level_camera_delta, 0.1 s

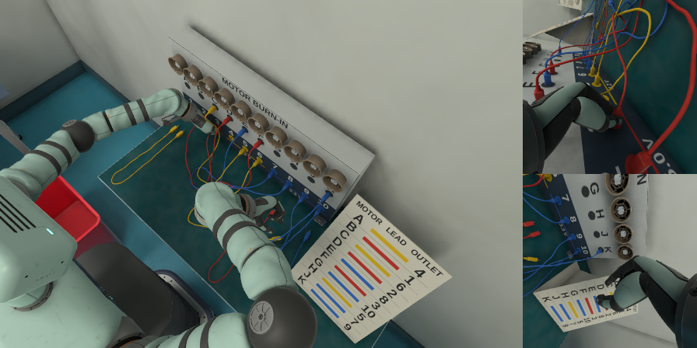R 64 772 256, 42 82 -39, 68 -1 73, 12, tips 13 22 104, 13 57 105, 6 36 62. L -131 1008 690, 36 84 41, -75 -1 66, 1, tips 14 -30 105, 14 -49 106, 5 -38 52. Base. Camera 1075, 3 89 45, 100 -4 0

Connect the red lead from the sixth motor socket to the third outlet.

R501501502500500500501t500500500i500501500m500500500 L499501499500500500499t502470485i505531483 B500500500
